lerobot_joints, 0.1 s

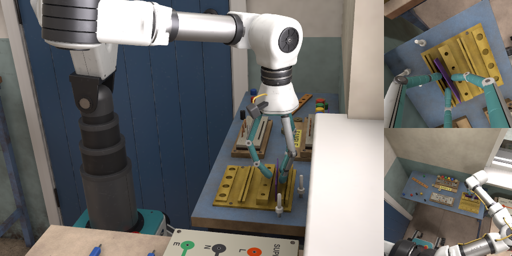R joints 113 61 -116 108 94 -77 -79, 576 -356 41, 1 0 -100, -56 83 -1, 26, tips 0 -22 200, 13 7 199, -19 11 199. Torso joints 278. Base. Camera 668 -1287 569, -25 88 -41, 97 25 -7
{"j1.pos": 112.8, "j2.pos": 61.1, "j3.pos": -116.4, "j4.pos": 108.3, "j5.pos": 93.7, "j6.pos": -76.8, "j7.pos": -78.8, "grip.pos": 15, "thumb_x.pos": 0.0, "thumb_y.pos": -21.8, "thumb_z.pos": 199.7, "index_x.pos": 13.1, "index_y.pos": 7.2, "index_z.pos": 199.5, "middle_x.pos": -19.0, "middle_y.pos": 11.1, "middle_z.pos": 199.2, "t1.pos": 277.9, "forward.pos": 0.0, "left.pos": 0.0, "turn_left.pos": 0.0}

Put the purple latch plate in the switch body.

{"j1.pos": 112.8, "j2.pos": 61.2, "j3.pos": -116.4, "j4.pos": 108.4, "j5.pos": 93.7, "j6.pos": -76.7, "j7.pos": -78.8, "grip.pos": 12, "thumb_x.pos": 0.0, "thumb_y.pos": -18.8, "thumb_z.pos": 200.7, "index_x.pos": 7.1, "index_y.pos": 4.2, "index_z.pos": 198.5, "middle_x.pos": -16.0, "middle_y.pos": 9.1, "middle_z.pos": 200.2, "t1.pos": 277.9, "forward.pos": 0.1, "left.pos": 0.0, "turn_left.pos": 0.0}
